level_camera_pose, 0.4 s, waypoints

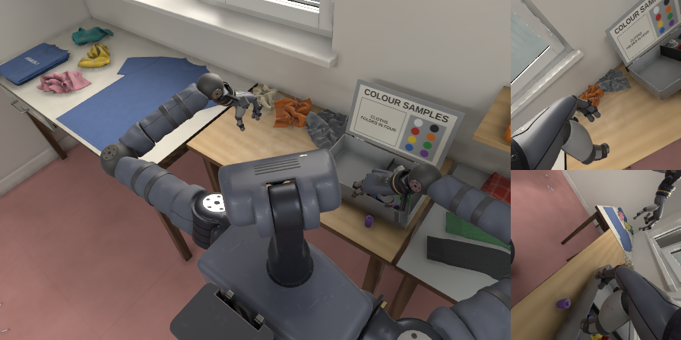R 247 871 624, 12 96 24, -86 -2 51, 73, tips 15 7 125, 24 104 125, 6 85 125, -10 40 66, -22 39 60. L -106 754 881, 1 100 0, -64 0 -77, 49, tips 15 -15 125, 24 -79 126, 6 -79 126, -10 -40 66, -22 -39 60. Base. Camera 1006, -8 75 66, 99 11 0
R562718406512596524414498551073t500500500i500500500m500500500r500500500l500500500 L474688470501600500436500423049t500500500i500500500m500500500r500500500l500500500 B500500500

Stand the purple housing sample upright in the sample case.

R562723406513597522413500550056t500512500i500500501m500489500 L474689470501600500436500423049m500501500
